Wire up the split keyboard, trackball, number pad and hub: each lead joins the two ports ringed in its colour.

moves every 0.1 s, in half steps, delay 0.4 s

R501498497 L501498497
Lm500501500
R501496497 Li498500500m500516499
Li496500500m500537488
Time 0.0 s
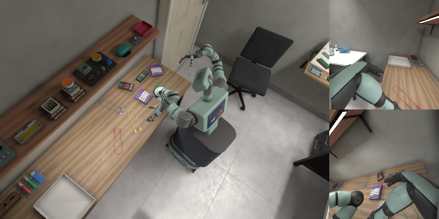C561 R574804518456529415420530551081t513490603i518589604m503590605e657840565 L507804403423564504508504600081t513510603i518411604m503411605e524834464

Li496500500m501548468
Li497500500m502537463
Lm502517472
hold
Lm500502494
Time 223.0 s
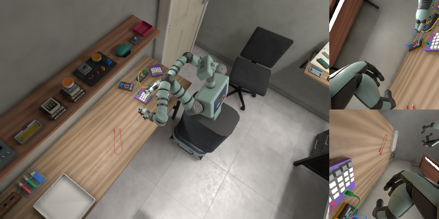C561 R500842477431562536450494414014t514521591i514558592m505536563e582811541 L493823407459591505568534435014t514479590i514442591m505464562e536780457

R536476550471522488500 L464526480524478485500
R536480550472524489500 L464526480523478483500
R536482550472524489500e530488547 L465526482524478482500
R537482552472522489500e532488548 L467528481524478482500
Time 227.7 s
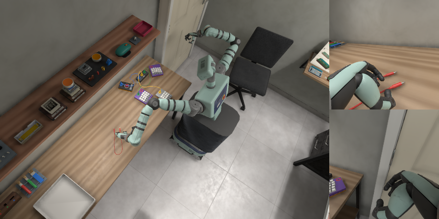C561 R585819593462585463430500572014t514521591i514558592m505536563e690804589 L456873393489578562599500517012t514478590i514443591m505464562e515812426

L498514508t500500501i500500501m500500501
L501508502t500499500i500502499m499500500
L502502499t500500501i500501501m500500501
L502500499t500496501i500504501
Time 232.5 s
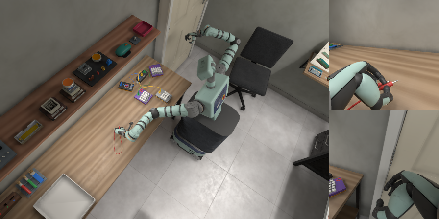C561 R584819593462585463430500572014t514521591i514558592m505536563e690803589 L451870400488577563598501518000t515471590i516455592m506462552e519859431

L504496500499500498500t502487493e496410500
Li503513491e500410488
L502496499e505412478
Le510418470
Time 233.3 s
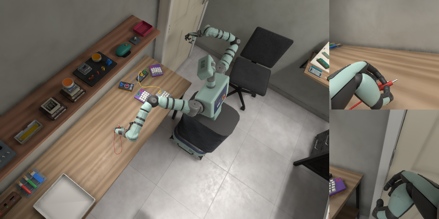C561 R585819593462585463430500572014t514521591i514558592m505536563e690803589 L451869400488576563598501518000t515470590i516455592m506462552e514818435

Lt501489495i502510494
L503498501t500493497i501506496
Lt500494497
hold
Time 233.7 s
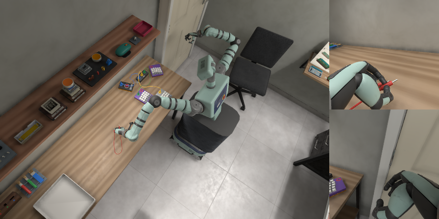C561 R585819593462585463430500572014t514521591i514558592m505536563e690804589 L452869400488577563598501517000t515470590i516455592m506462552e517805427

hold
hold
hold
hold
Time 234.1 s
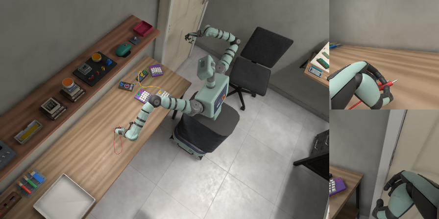C561 R585819593462585463430500572014t514521591i514558592m505536563e690804589 L452869400489577563598500517000t515471590i516455592m506462552e517805427

L502478499
L502458499
L503438501i501506497
L503422501t500495497
L503418501
L502424499e517462501
L502442499t501493497
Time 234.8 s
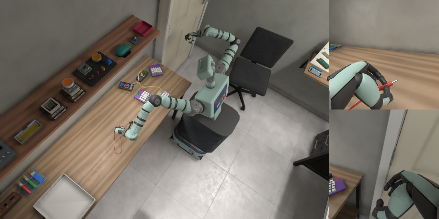C561 R584819593462585463430500572014t514521591i514558592m505536563e690804589 L452865400489577563598500517000t515471590i516455592m506462552e518802428

L502462499t501492497i502507496
L500482500t501493497i501506496
Lt501495498i501505497
hold
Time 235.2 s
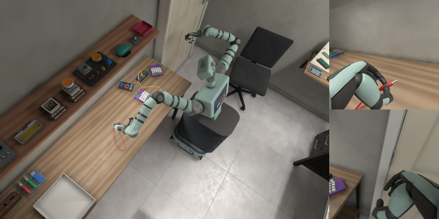C561 R585819593462585463430500572014t514521591i514558592m505536563e690804589 L452849400489577562598500517000t515471590i516455592m506462552e522793429

hold
hold
B499496500
B495486500
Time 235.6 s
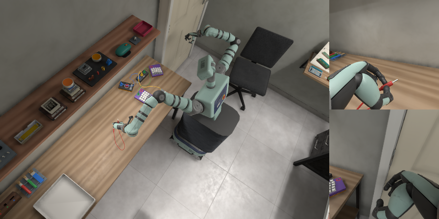C561 R585819593462585463430500572014t514521591i514558592m505536563e690804589 L452844400489577563598500517000t515471590i516455592m506462552e523791429

B491471500
B487458500
B485451500
B484449500
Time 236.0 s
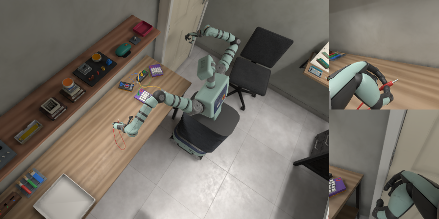C561 R585819593462585463430500572014t514521591i514558592m505536563e690804589 L452845400489577563598500517000t515471590i517455592m506462552e523791429

L501500497 B485453501
B488462501
B492475500
B496489500
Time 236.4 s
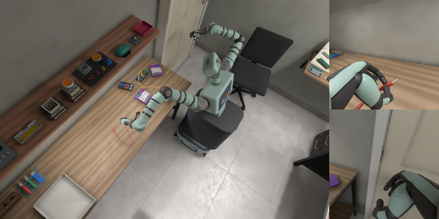C561 R599819605462585463430500572014t514521591i514558592m505536563e704803599 L466844412489577563598500517000t515471590i517455592m506462552e537790441

hold
hold
L501498497
hold
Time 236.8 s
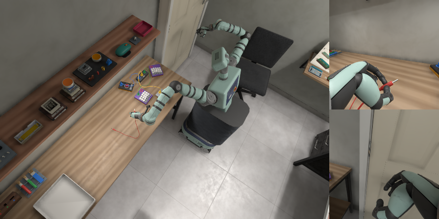C561 R613819616462585463430500572014t514521591i514558592m505536563e717804611 L481843423488577562598501518000t515471590i517455592m506462552e551791451

hold
hold
hold
hold
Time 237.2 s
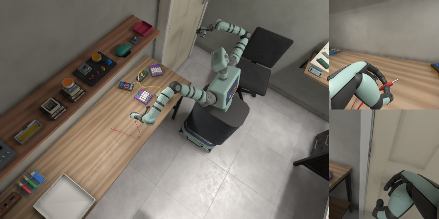C561 R612819615462585463430500572014t514521591i514558592m505536563e718804611 L480845422489577563598500518000t515471590i517455592m506462552e551791451

hold
hold
L507496522498502501500t501493496i501506496
L508496542498504504500
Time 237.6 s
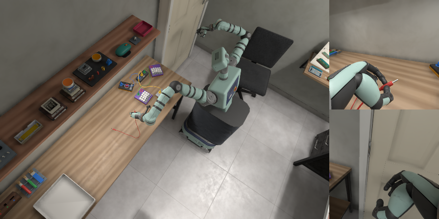C561 R613819616462585463430500572014t514521591i514558592m505536563e718804611 L480844422489577563598500518000t515471590i517455592m506462552e551791451

L510496550491510513500t501492496i500507496
L511496552485520521500
L512496549483524522500
L513496544483524522500
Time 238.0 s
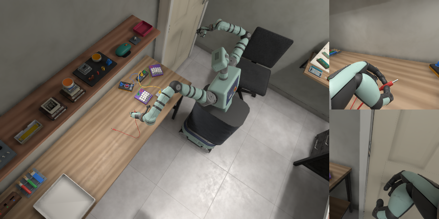C561 R613819615462585463430500572014t514521591i514558592m505536563e718804611 L480844424489577562599501517000t515471590i517455592m506462552e552790453

L514498541484524524500
L512498538484522524500
L512498538482524523500
L511498536482524523500
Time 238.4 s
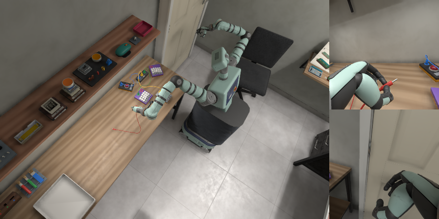C561 R613819616462585463430500572014t514521591i514558592m505536563e718804611 L482844435486581556599515504000t515471590i516455592m506462552e553789462

L511500536484524524500
L511500536484524524500
L510500531483522522500
L510500531483524522500
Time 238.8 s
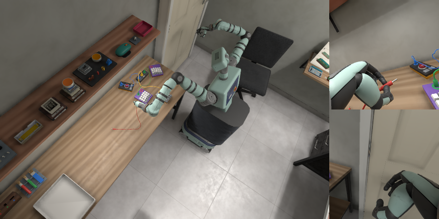C561 R613819616462585463430500572014t514521591i514558592m505536563e718804611 L485845444480585548593532483000t515471590i516455592m506462552e555788469

L510500531483524522500
L510500531482524523500
L509500530483524525500
L509502530484522524500
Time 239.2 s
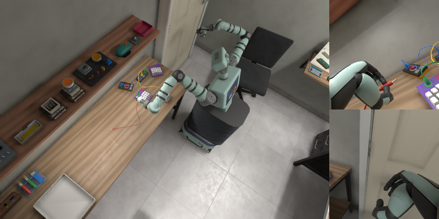C561 R613819616462585463430500572014t514521591i514558592m505536563e718804611 L486845452471587541582544463000t515471590i516455592m506462552e556788474

L509502530483522522500
L509502530483524522500
L511504529484524524500e504504514
L508504528484524524500
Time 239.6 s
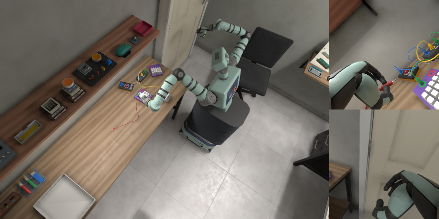C561 R613819616462585463430500572014t514521591i514558592m505536563e718804611 L488846459462586535564551443000t515471590i516455592m506462552e557789478

L508502528482524523500
L508504528482524523500
L505506527483524522500
L505506527484522524500
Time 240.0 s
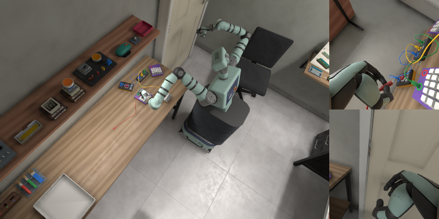C561 R613819616462585463430500572014t514521591i514558592m505536563e718803611 L489847466453582531543552427000t515471590i516455592m506462552e558790482

L507506526484522524500
L507506526482524523500
L504508526482524523500
L503508527484522524500
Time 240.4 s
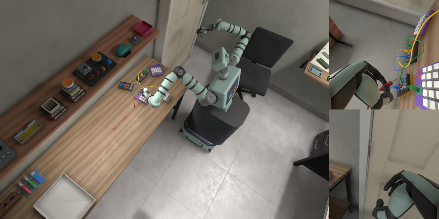C561 R613819616462585463430500572014t514521591i514558592m505536563e718803611 L490849472444577530519547414000t515471590i516455592m506462552e559792485

L503510527484522524500
L501512528483524525500
L500514526482524523500
L497516525483522522500
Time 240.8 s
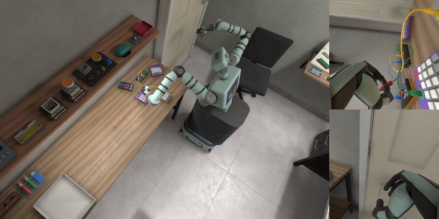C561 R613819616462585463430500572014t514521591i514558592m505536563e718803611 L491850478436570530495536407000t515471590i516455592m506462552e560796490

L494520525483522522500
L493520526485520521500
L490522522491512513500
L489518516497506507500
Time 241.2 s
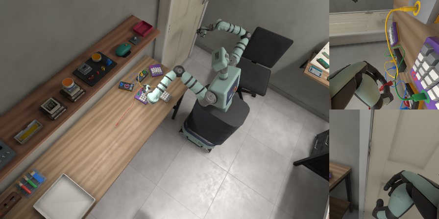C561 R613819616462585463430500572014t514521591i514558592m505536563e718803611 L491853485429562534473521406000t515471590i516455592m506462552e560801494

L494510506
L500502500
hold
hold
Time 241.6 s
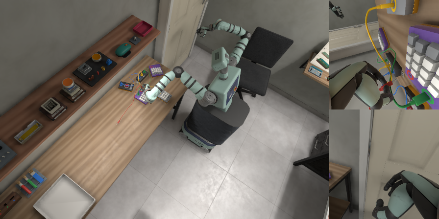C561 R613819616462585463430500572014t514521591i514558592m505536563e718803611 L488858491426555538459506409000t515471590i516455592m506462552e560808498

hold
hold
hold
L501496497
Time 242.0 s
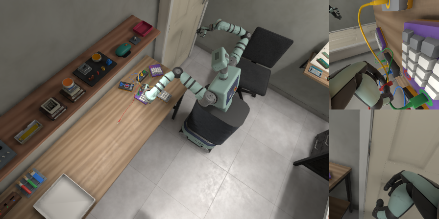C561 R613819616462585463430500572014t514521591i514558592m505536563e718803611 L488860492425555538457505410000t515471590i516455592m506462552e560809498

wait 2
L502510499497500507500
L503522501494500513500t500493497
L504522502496500512500
L503518501e503532512
L502508499499498503500
hold
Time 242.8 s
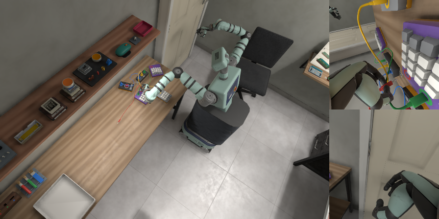C561 R613819616462585463430500572014t514521591i514558592m505536563e718803611 L487861492424553538457504410000t515471590i516455592m506462552e560810498

L501496497500500500500
hold
L501498497
L502500499501500497500
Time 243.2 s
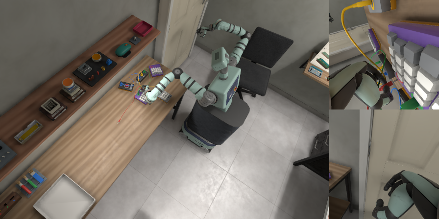C561 R613819616462585463430500572014t514521591i514558592m505536563e718804611 L488865493421550536458499409000t515471590i516455592m506462552e561816501

L502504499504500495500
L502504496
L502504496
L501502497
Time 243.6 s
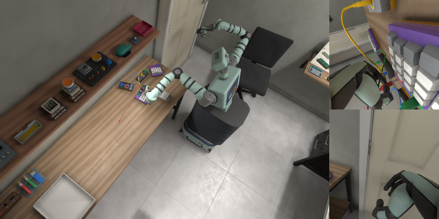C561 R613819616462585463430500572014t514521591i514558592m505536563e718803611 L488865493421550536458499409000t515471590i516455592m506462552e561816501

hold
hold
hold
L502500496t501492496i502508495
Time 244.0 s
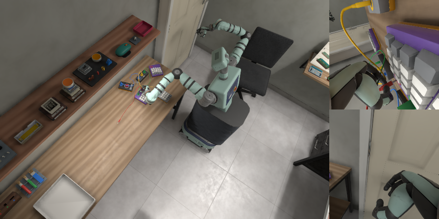C561 R613819616462585463430500572014t514521591i514558592m505536563e718803611 L488867493422551537458502409000t515471590i516455592m506462552e560816500

hold
L504504495
L506506494t501490495i499510493
L503510493t501489494i498512492
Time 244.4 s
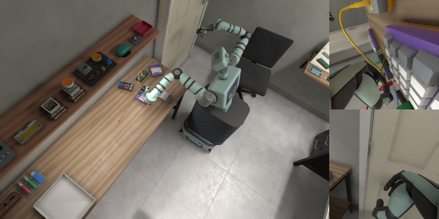C561 R613819616462585463430500572014t514521591i514558592m505536563e718803611 L488867493422551537458502409000t515471590i516455592m506462552e560816500

L499512494t502487494i499514491
L499512494t503486493i502515490
L500510496t503485492i503516489
L500512496t504484491i504517488
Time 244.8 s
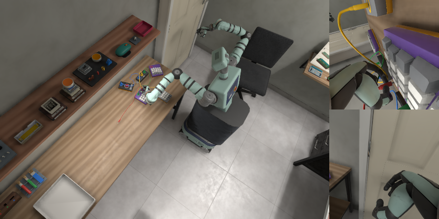C561 R613819616462585463430500572014t514521591i514558592m505536563e718803611 L489868493422551537458501409000t514470590i518454593m506462552e560817500

L500512496
hold
hold
hold
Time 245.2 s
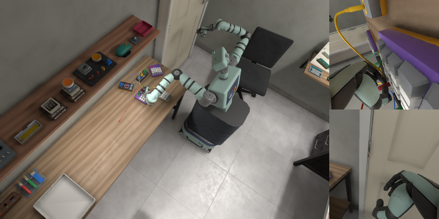C561 R613819616462585463430500572014t514521591i514558592m505536563e718803611 L489870492422551537458501409000t512469590i515454593m506462552e560818500

hold
L500498496
L501494497t504490494i503512491m500501502
L501494497t503499499i501501497m500501505
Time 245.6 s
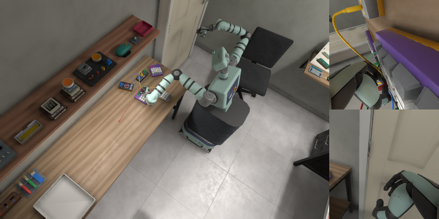C561 R613819616462585463430500572014t514521591i514558592m505536563e718804611 L489871492422551537458501409000t512469590i515454593m506462552e559819500

Lt501506502i499493499m500502507
Lt501508502i499491500m500500505
L502494499t501508502i499491500m499500505
L498486501t500504500i499496500m499500504
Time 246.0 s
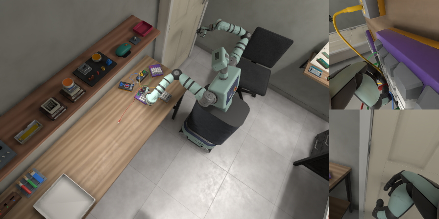C561 R613819616462585463430500572014t514521591i514558592m505536563e718804611 L488871492422551537458502409000t513469590i515454592m506462553e559819500

L497480502t500501499i500499500
L497478502i500501500
L497478502t500497499i500503500
L498486501t500495500i500505500
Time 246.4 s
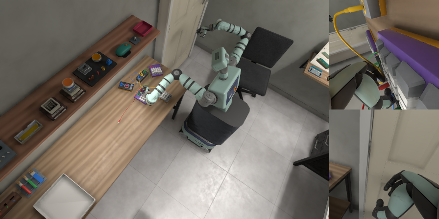C561 R613819616462585463430500572014t514521591i514558592m505536563e718803611 L488870492422551537458502409010t515476591i515445592m505463560e560818500

hold
Li501505500
Li501505500
Lt500499500i501505500
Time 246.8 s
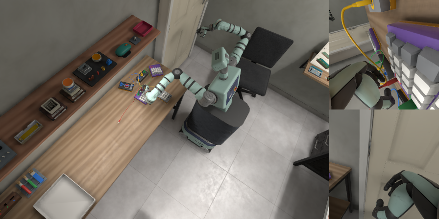C561 R613819616462585463430500572014t514521591i514558592m505536563e718803611 L487866493422551537458501409008t515475590i514445592m505464562e560816500

Lt500499500i500505500
L502500499t500497500i500505500
L502504499t500496500i500505499
L501508497t500496500i501505499
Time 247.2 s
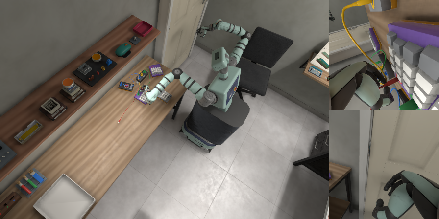C561 R613819616462585463430500572014t514521591i514558592m505536563e718803611 L487866493422551537458501409002t515472591i516451592m505464562e560816501

L501508497t500500499i500501499
L501510497t502495497i501505497m500500499
L501512497t503490495i502510494m500500497
L499512498t504487493i503513491
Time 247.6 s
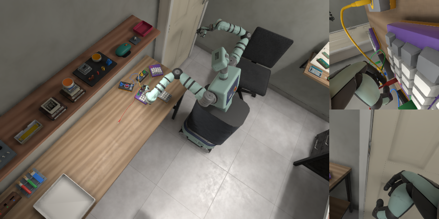C561 R613819616462585463430500572014t514521591i514558592m505536563e718803611 L488866493422551537458501409000t514469591i516456592m505464562e560816501

Li503512492m500500497
Lt505488494m500500497
Lt505489495
Lm500500497
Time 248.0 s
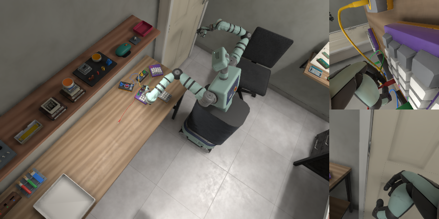C561 R613819616462585463430500572014t514521591i514558592m505536563e718803611 L488867493422551537458501409000t512469590i516456592m505463561e560817501

L501504494t505493497i502509494m500500499
L501498497t504500500i500500498m500500502
L501496497t503508502i499490500m500500505
L501496497t502511502i498486501m500500504
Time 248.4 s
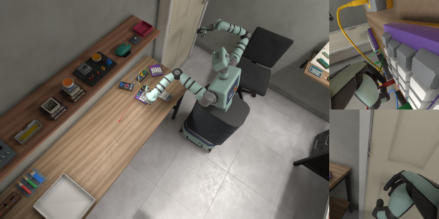C561 R613819616462585463430500572014t514521591i514558592m505536563e718803611 L487868494422551537458501409000t511466588i516458591m505463557e560818501

L502496496t503513503i498487501m500499503
L502496496t503511502i499493501m500500502
L504490495t502504500i500498500
L510482494t500499500
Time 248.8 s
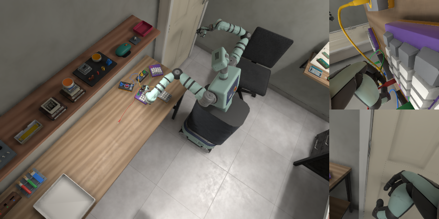C561 R613819616462585463430500572014t514521591i514558592m505536563e718804611 L487867494422551537458501409000t512468589i516453590m505464560e560817501

L516478492
L518478491
L514482492
hold
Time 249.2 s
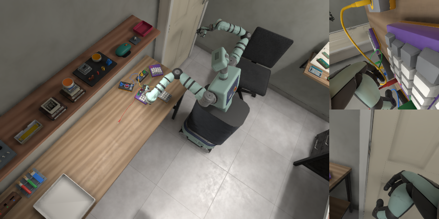C561 R613819616462585463430500572014t514521591i514558592m505536563e718804611 L488866493422551537458501409013t515479591i515444591m505463562e560817501

hold
hold
hold
hold
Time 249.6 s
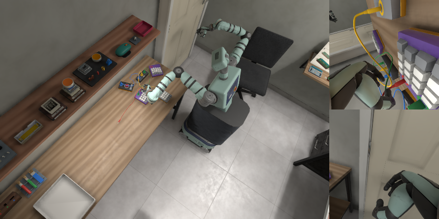C561 R613819616462585463430500572014t514521591i514558592m505536563e718803611 L491862492422551537458501409011t514477591i515444591m505463562e562812501

hold
hold
hold
L508490495
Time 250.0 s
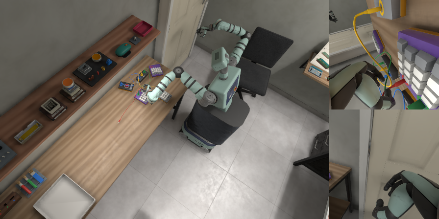C561 R613819616462585463430500572014t514521591i514558592m505536563e718803611 L491862492422551537458501409011t514477591i515444591m505463562e562812501

L519480488t500502499i500498500
L528474485
L536468482t500502500
L539462480
L537458479
L525458484
